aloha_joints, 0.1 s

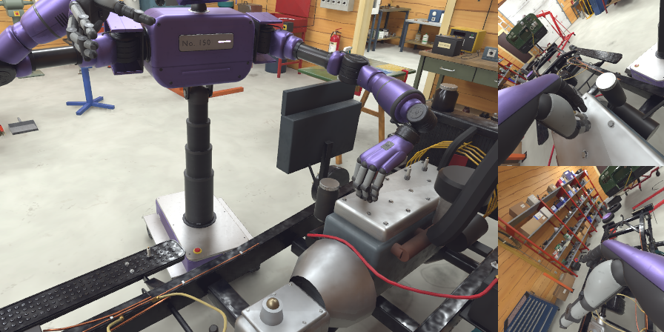R joints 74 75 -22 145 57 -98 148, 623 -460 1492, 85 45 -27, 43 -89 -14, 168, tips 26 -19 216, 37 182 218, 7 183 219, -22 184 213, -49 181 180. L joints 85 30 -90 42 126 -79 -89, 910 363 904, 1 -1 -100, 9 100 -1, 26, tips 26 -56 218, 37 -108 219, 7 -108 220, -22 -109 213, -48 -112 191. Torso joints 493. Camera 1799 -674 1677, -77 43 -47, 46 88 5
[1.477, 0.524, -1.568, 0.734, 2.199, -1.382, -1.561, 0.16, 0.026, -0.056, 0.218, 0.037, -0.108, 0.219, 0.007, -0.108, 0.220, -0.022, -0.109, 0.213, -0.048, -0.112, 0.191, 1.284, 1.302, -0.381, 2.528, 0.994, -1.718, 2.575, 1.00, 0.026, -0.019, 0.216, 0.037, 0.182, 0.218, 0.007, 0.183, 0.219, -0.022, 0.184, 0.213, -0.049, 0.181, 0.180, 0.493]

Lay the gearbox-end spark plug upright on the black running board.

[1.479, 0.526, -1.572, 0.740, 2.195, -1.375, -1.546, 0.14, 0.026, -0.058, 0.218, 0.036, -0.106, 0.219, 0.007, -0.105, 0.220, -0.022, -0.106, 0.213, -0.048, -0.109, 0.191, 1.284, 1.303, -0.380, 2.528, 0.995, -1.717, 2.575, 1.00, 0.026, -0.018, 0.216, 0.037, 0.182, 0.218, 0.007, 0.183, 0.219, -0.022, 0.184, 0.213, -0.049, 0.181, 0.180, 0.493]
